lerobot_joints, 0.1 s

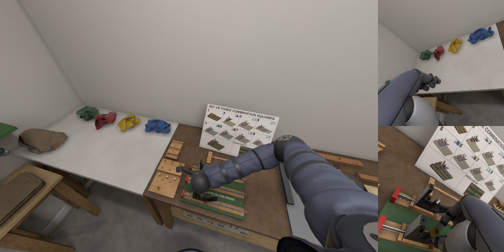R joints 63 34 -110 112 24 -98 136, 432 -181 81, 5 -5 -100, 73 -68 7, 2, tips 14 34 124, 16 58 125, 7 45 63, -10 43 56, -22 42 51. L joints 101 97 -66 133 91 -86 37, 371 371 479, 0 0 -100, -100 0 0, 96, tips 15 12 123, 21 -106 124, 4 -106 125, -13 -107 122, -28 -104 102. Torso joints 890. Base. Camera 130 -20 746, 72 -18 -68, -24 -97 0
{"right_j1.pos": 62.6, "right_j2.pos": 34.4, "right_j3.pos": -110.2, "right_j4.pos": 112.4, "right_j5.pos": 23.9, "right_j6.pos": -97.8, "right_j7.pos": 135.8, "right_grip.pos": 2, "right_thumb_x.pos": 13.6, "right_thumb_y.pos": 34.3, "right_thumb_z.pos": 123.9, "right_index_x.pos": 15.9, "right_index_y.pos": 57.5, "right_index_z.pos": 125.3, "right_middle_x.pos": 6.9, "right_middle_y.pos": 44.8, "right_middle_z.pos": 62.9, "right_ring_x.pos": -9.7, "right_ring_y.pos": 43.1, "right_ring_z.pos": 56.2, "right_little_x.pos": -21.8, "right_little_y.pos": 41.7, "right_little_z.pos": 51.2, "left_j1.pos": 101.1, "left_j2.pos": 96.8, "left_j3.pos": -66.4, "left_j4.pos": 133.0, "left_j5.pos": 90.7, "left_j6.pos": -86.4, "left_j7.pos": 36.8, "left_grip.pos": 100, "left_thumb_x.pos": 15.1, "left_thumb_y.pos": 12.0, "left_thumb_z.pos": 123.1, "left_index_x.pos": 21.1, "left_index_y.pos": -105.7, "left_index_z.pos": 124.2, "left_middle_x.pos": 4.0, "left_middle_y.pos": -106.2, "left_middle_z.pos": 125.3, "left_ring_x.pos": -12.5, "left_ring_y.pos": -106.9, "left_ring_z.pos": 121.5, "left_little_x.pos": -28.1, "left_little_y.pos": -104.4, "left_little_z.pos": 102.2, "t1.pos": 890.5, "forward.pos": 0.0, "left.pos": 0.0, "turn_left.pos": 0.0}

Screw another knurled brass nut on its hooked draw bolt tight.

{"right_j1.pos": 57.2, "right_j2.pos": 28.1, "right_j3.pos": -99.6, "right_j4.pos": 102.7, "right_j5.pos": 35.3, "right_j6.pos": -110.4, "right_j7.pos": 150.8, "right_grip.pos": 0, "right_thumb_x.pos": 19.4, "right_thumb_y.pos": 47.9, "right_thumb_z.pos": 120.0, "right_index_x.pos": 17.3, "right_index_y.pos": 46.4, "right_index_z.pos": 121.4, "right_middle_x.pos": 6.9, "right_middle_y.pos": 44.8, "right_middle_z.pos": 62.8, "right_ring_x.pos": -9.8, "right_ring_y.pos": 43.3, "right_ring_z.pos": 56.1, "right_little_x.pos": -21.3, "right_little_y.pos": 41.4, "right_little_z.pos": 51.5, "left_j1.pos": 100.9, "left_j2.pos": 96.9, "left_j3.pos": -66.6, "left_j4.pos": 132.9, "left_j5.pos": 90.6, "left_j6.pos": -86.1, "left_j7.pos": 36.7, "left_grip.pos": 100, "left_thumb_x.pos": 15.1, "left_thumb_y.pos": 12.0, "left_thumb_z.pos": 123.1, "left_index_x.pos": 21.1, "left_index_y.pos": -105.7, "left_index_z.pos": 124.2, "left_middle_x.pos": 4.0, "left_middle_y.pos": -106.2, "left_middle_z.pos": 125.3, "left_ring_x.pos": -12.5, "left_ring_y.pos": -106.9, "left_ring_z.pos": 121.5, "left_little_x.pos": -28.1, "left_little_y.pos": -104.4, "left_little_z.pos": 102.2, "t1.pos": 891.4, "forward.pos": 0.0, "left.pos": 0.0, "turn_left.pos": 0.0}
